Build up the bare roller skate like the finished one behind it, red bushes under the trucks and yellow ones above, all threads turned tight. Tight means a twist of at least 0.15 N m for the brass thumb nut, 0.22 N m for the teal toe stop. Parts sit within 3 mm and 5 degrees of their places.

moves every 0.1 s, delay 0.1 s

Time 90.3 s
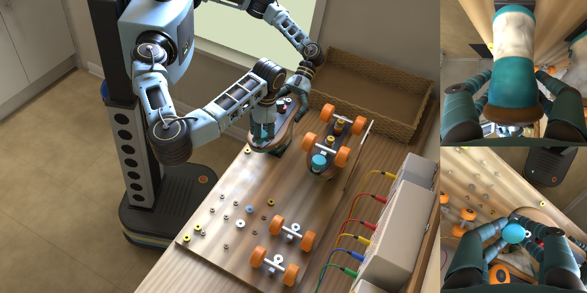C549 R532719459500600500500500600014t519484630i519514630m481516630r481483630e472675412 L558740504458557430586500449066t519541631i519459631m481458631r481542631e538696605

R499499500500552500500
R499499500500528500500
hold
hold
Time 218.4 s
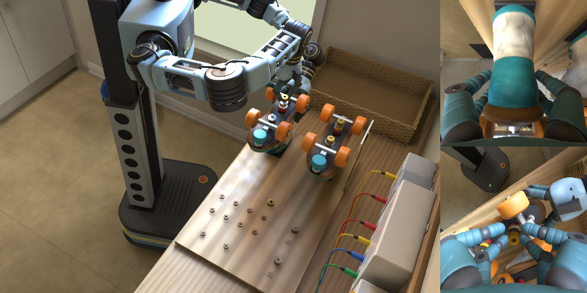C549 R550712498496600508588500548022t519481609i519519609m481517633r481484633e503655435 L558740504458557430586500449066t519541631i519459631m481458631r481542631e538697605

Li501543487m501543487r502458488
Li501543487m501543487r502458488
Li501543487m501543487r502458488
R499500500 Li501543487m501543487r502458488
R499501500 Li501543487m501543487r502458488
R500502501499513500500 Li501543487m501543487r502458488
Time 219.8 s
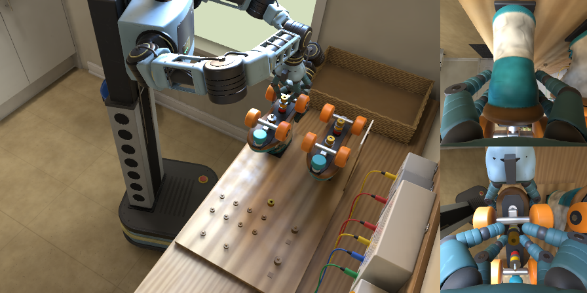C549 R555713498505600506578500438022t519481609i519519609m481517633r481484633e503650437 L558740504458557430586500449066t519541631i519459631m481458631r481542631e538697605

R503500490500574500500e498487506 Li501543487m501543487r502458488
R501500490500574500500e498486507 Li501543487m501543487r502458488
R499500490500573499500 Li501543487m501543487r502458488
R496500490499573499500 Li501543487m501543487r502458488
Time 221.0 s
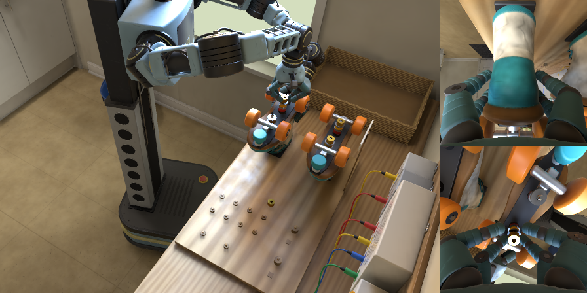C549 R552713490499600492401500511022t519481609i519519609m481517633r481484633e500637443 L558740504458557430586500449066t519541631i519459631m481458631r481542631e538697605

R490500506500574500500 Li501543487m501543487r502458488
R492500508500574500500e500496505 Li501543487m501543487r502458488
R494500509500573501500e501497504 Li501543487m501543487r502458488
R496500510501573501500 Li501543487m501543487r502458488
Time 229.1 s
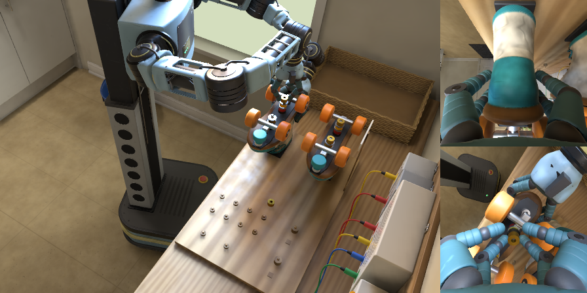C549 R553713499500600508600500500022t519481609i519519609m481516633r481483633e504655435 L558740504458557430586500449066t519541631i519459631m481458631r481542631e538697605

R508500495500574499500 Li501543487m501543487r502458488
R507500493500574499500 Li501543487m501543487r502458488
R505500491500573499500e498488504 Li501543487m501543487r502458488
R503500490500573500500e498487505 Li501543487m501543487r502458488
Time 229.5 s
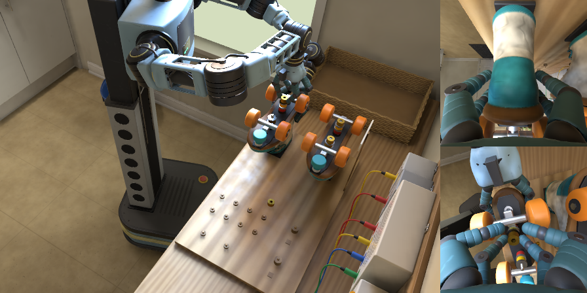C549 R556713497506600505565500424022t519481609i519519609m481516633r481483633e503651436 L558740504458557430586500449066t519541631i519459631m481458631r481542631e538697605

R501500490500574500500e498486506 Li501543487m501543487r502458488
R499500490500574500500e499488506 Li501543487m501543487r502458488
R497500490500574499500e499489506 Li501543487m501543487r502458488
R494500491499574499500e499489507 Li501543487m501543487r502458488
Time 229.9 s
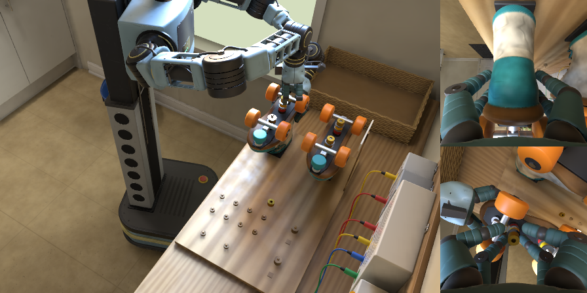C549 R557713494508600499484500401022t519481609i519519609m481516633r481484633e502647438 L558740504458557430586500449066t519541631i519459631m481458631r481542631e538697605

R492500492499574500500e499489507 Li501543487m501543487r502458488
R490500494500574500500e499489507 Li501543487m501543487r502458488
R490500495500574500500e499490507 Li501543487m501543487r502458488
R489500498500573500500e499490507 Li501543487m501543487r502458488
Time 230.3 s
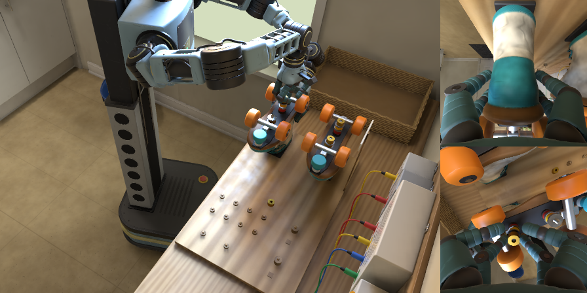C549 R555713491504600493415500448022t519481609i519519609m481516633r481484633e501643440 L558740504458557430586500449066t519541631i519459631m481458631r481542631e538697605

R488500500500573501500e499490508 Li501543487m501543487r502458488
R488500502500574500500 Li501543487m501543487r502458488
R489500504500574500500 Li501543487m501543487r502458488
R490500507499574500500 Li501543487m501543487r502458488
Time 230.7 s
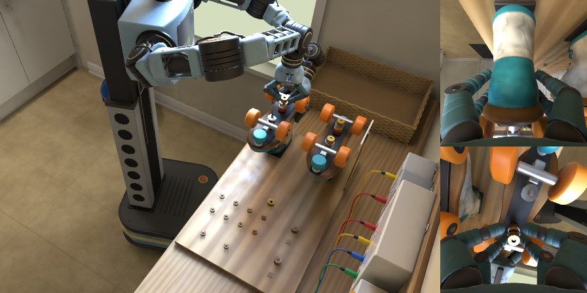C549 R552713490498600493402500520022t519481609i519519609m481517633r481484633e500639442 L558740504458557430586500449066t519541631i519459631m481458631r481542631e538697605

R492500508500574501500 Li501543487m501543487r502458488
R494500510500574501500e499488512 Li501543487m501543487r502458488
R496500510500574501500e498487512 Li501543487m501543487r502458488
R498500511500573500500e497485514 Li501543487m501543487r502458488
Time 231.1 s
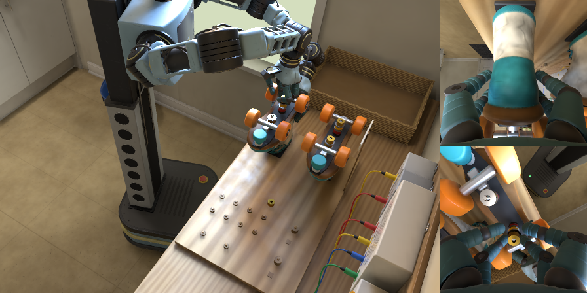C549 R548714493492600497462500592022t519481609i519519609m481517633r481484633e499635444 L558740504458557430586500449066t519541631i519459631m481458631r481542631e538697605

R499500509500561500500 Li501543487m501543487r502458488
R500500506500538500500 Li501543487m501543487r502458488
Li501543487m501543487r502458488
Li501543487m501543487r502458488
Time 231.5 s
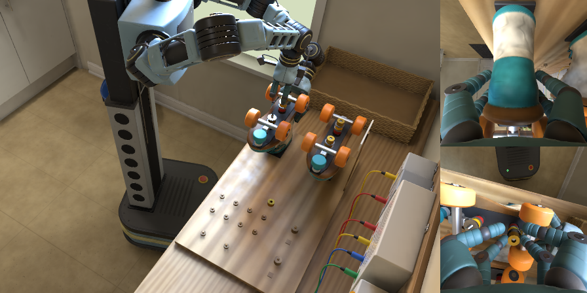C549 R548714496492600503533500595022t519481609i519519609m481516633r481484633e498630448 L558740504458557430586500449066t519541631i519459631m481458631r481542631e538697605

Li501543487m501543487r502458488
Li501543487m501543487r502458488
Rm500505500r500495500 Li501543487m501543487r502458488
Li501543487m501543487r502458488
Li501543487m501543487r502458488
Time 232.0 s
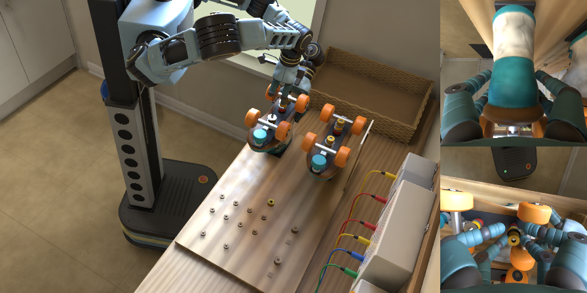C549 R548714496492600503536500593022t519481609i519519609m481517633r481483633e498630448 L558740504458557430586500449066t519541631i519459631m481458631r481542631e538697605

Rm500504499r500496499 Li501543487m501543487r502458488
Li501543487m501543487r502458488
Li501543487m501543487r502458488
Rm500500499r500499499 Li501543487m501543487r502458488
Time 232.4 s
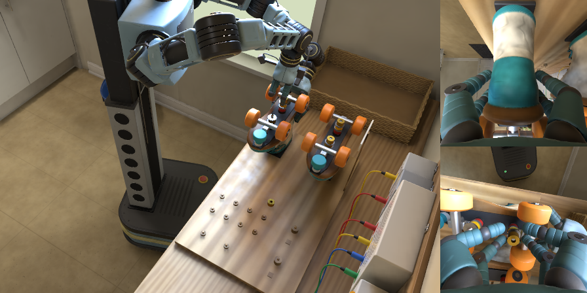C549 R548714496492600503536500593022t519481609i519519609m481522633r481478633e498630448 L558740504458557430586500449066t519541631i519459631m481458631r481542631e538697605

Rr500500499 Li501543487m501543487r502458488
Rm500500499 Li501543487m501543487r502458488
Li501543487m501543487r502458488
Li501543487m501543487r502458488
Li501543487m501543487r502458488
Li501543487m501543487r502458488
Li501543487m501543487r502458488
Li501543487m501543487r502458488
R498500498500487500500 Li501543487m501543487r502458488
R498500495500464500500 Li501543487m501543487r502458488
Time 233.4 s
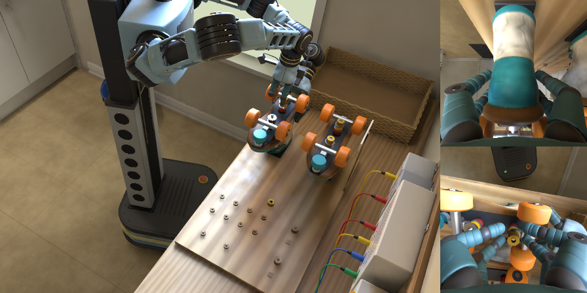C549 R548714496492600503536500593022t519481609i519519609m481523631r481477632e498630448 L558740504458557430586500449066t519541631i519459631m481458631r481542631e538697605

R498500491500443500500 Li501543487m501543487r502458488
R500499490500431500500 Li501543487m501543487r502458488
R502499489500427500500 Li501543487m501543487r502458488
R504499491500426500500 Li501543487m501543487r502458488
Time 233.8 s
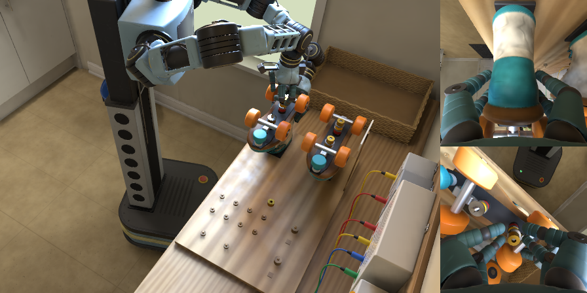C549 R548714493492600498473500596022t519481609i519519609m481523631r481477632e499634445 L558740504458557430586500449066t519541631i519459631m481458631r481542631e538697605

R506500492500426500500e504512493 Li501543487m501543487r502458488
R507500494500427500500e504511495 Li501543487m501543487r502458488
R508499496500427500500e503511494 Li501543487m501543487r502458488
R509499498500426500500e504512494 Li501543487m501543487r502458488
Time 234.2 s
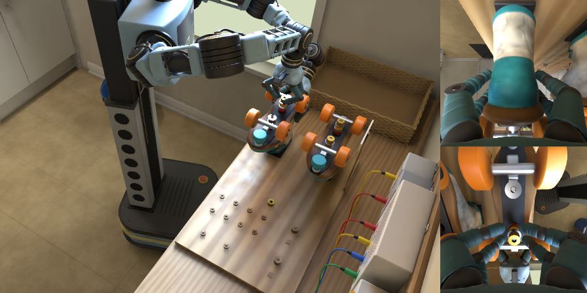C549 R551714490496600493409499542022t519481609i519519609m481523631r481477632e500638442 L558740504458557430586500449066t519541631i519459631m481458631r481542631e538697605

R510499500500426499500e504512494 Li501543487m501543487r502458488
R510500502500426499500e504512495 Li501543487m501543487r502458488
R508500504500426499500e503512495 Li501543487m501543487r502458488
R507500507500426499500e503512495 Li501543487m501543487r502458488
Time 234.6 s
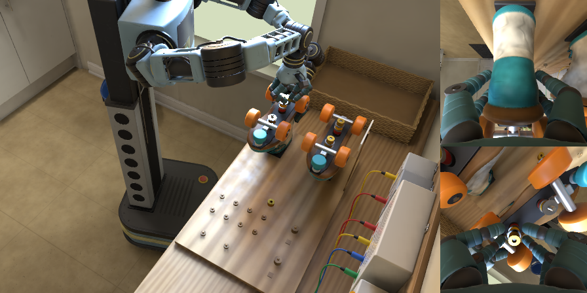C549 R555714490503600492409499458022t519481609i519519609m481523631r481477632e501642440 L558740504458557430586500449066t519541631i519459631m481458631r481542631e538697605

R506499509500426500500e503512495 Li501543487m501543487r502458488
R504499510500427500500e503512495 Li501543487m501543487r502458488
R502500510500427500500e503513495 Li501543487m501543487r502458488
R499500510500426499500e502513495 Li501543487m501543487r502458488
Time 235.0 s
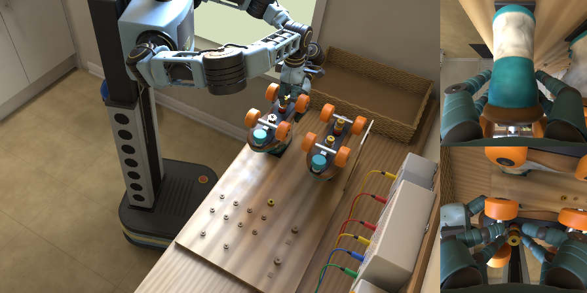C549 R557713493507600497472499404022t519481609i519519609m481523631r481477632e502646439 L558740504458557430586500449066t519541631i519459631m481458631r481542631e538697605

R497500510500426500500e502513495 Li501543487m501543487r502458488
R495499510500426500500e502513495 Li501543487m501543487r502458488
R493499509501426500500e503513496 Li501543487m501543487r502458488
R491500508501426500500e502512496 Li501543487m501543487r502458488
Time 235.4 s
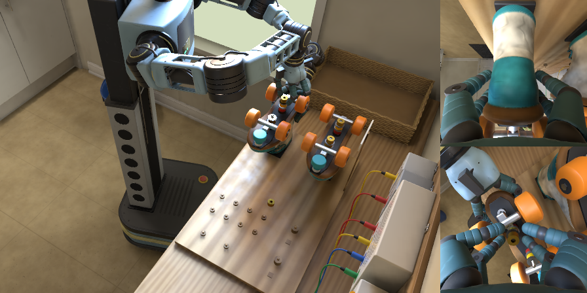C549 R556713497507600504555499417022t519481609i519519609m481523631r481477632e503650437 L558740504458557430586500449066t519541631i519459631m481458631r481542631e538697605

R490500506501426500500 Li501543487m501543487r502458488
R489500504500427500500 Li501543487m501543487r502458488
R488499502500427500500 Li501543487m501543487r502458488
R488500499500426500500 Li501543487m501543487r502458488
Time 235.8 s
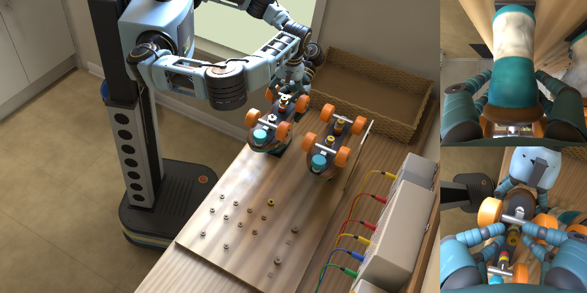C549 R553714499501600508599500488022t519481609i519519609m481523631r481477632e503654435 L558740504458557430586500449066t519541631i519459631m481458631r481542631e538697605

R490500498500439500500e502507500 Li501543487m501543487r502458488
R494500498500462500500 Li501543487m501543487r502458488
Li501543487m501543487r502458488
Li501543487m501543487r502458488
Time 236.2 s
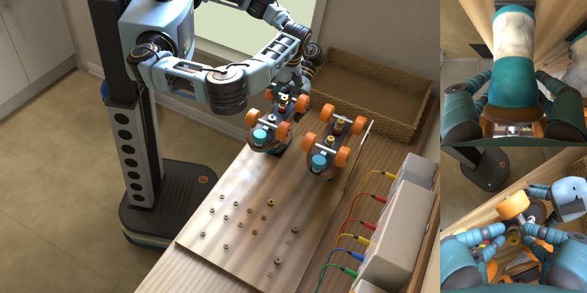C549 R550714498496600508587499550022t519481609i519519609m481523631r481477632e504657435 L558740504458557430586500449066t519541631i519459631m481458631r481542631e538697605

Li501543487m501543487r502458488
R499499501500500500500 Li501543487m501543487r502458488
Rm500495500r500506500 Li501543487m501543487r502458488
Rm500496501r500504501 Li501543487m501543487r502458488
Li501543487m501543487r502458488
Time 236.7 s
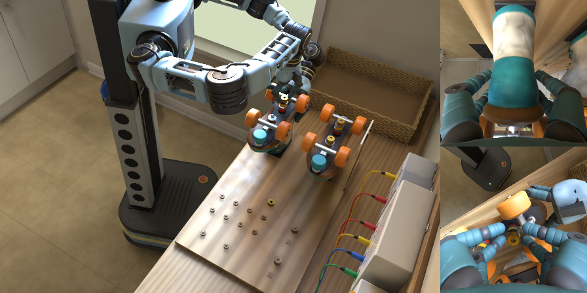C549 R550714498496600508586500551022t519481609i519519609m481521631r481480632e504657435 L558740504458557430586500449066t519541631i519459631m481458631r481542631e538697605

Rm500496501r500504501 Li501543487m501543487r502458488
Rm500496501r500505500 Li501543487m501543487r502458488
Rm500495500r500506499 Li501543487m501543487r502458488
Rm500494499r500507499 Li501543487m501543487r502458488
R499500500m500493499 Li501543487m501543487r502458488
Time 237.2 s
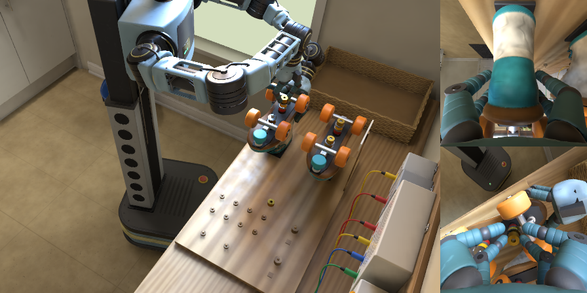C549 R550713498496600508586500551022t519481609i519519609m481517633r481483633e504657435 L558740504458557430586500449066t519541631i519459631m481458631r481542631e538697605

Li501543487m501543487r502458488
Li501543487m501543487r502458488
Li501543487m501543487r502458488
Li501543487m501543487r502458488
Li501543487m501543487r502458488
Li501543487m501543487r502458488
Li501543487m501543487r502458488
Li501543487m501543487r502458488
R501500501500513500500 Li501543487m501543487r502458488
R504500502500536500500 Li501543487m501543487r502458488
R507500502500557500500 Li501543487m501543487r502458488
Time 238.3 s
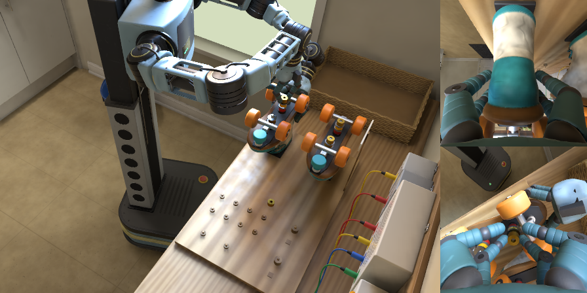C549 R550713498496600508587500549022t519481609i519519609m481516633r481483633e504656435 L558740504458557430586500449066t519541631i519459631m481458631r481542631e538697605

R509500501500569500500e500492503 Li501543487m501543487r502458488
R510500499500573500500e499489503 Li501543487m501543487r502458488
R509500497500574500500e499487504 Li501543487m501543487r502458488
R508500495500574499500e498487504 Li501543487m501543487r502458488
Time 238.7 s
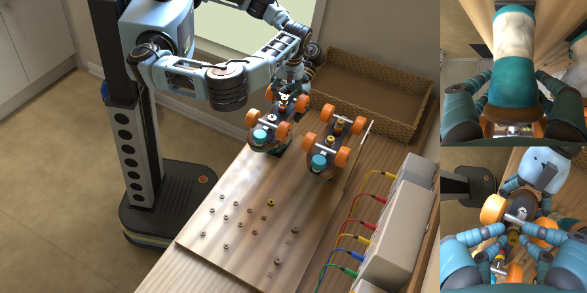C549 R554714499502600508598500479022t519481609i519519609m481516633r481483634e504654436 L558740504458557430586500449066t519541631i519459631m481458631r481542631e538697605

R507500493500574499500 Li501543487m501543487r502458488
R505500492500574499500 Li501543487m501543487r502458488
R503500491500574500500 Li501543487m501543487r502458488
R501500490500574500500 Li501543487m501543487r502458488
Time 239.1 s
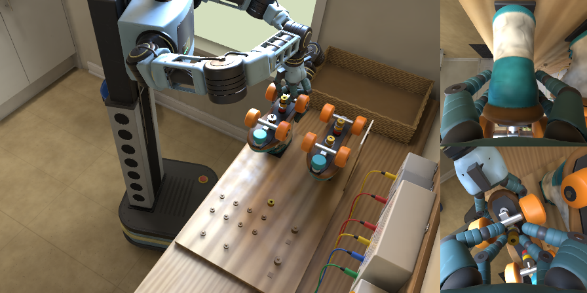C549 R556714497507600504557500418022t519481609i519519609m481516633r481483634e503650437 L558740504458557430586500449066t519541631i519459631m481458631r481542631e538697605

R499500489500574500500e499488506 Li501543487m501543487r502458488
R496500490500574499500e498487506 Li501543487m501543487r502458488
R494500491500574499500e498486507 Li501543487m501543487r502458488
R492500492499574500500 Li501543487m501543487r502458488
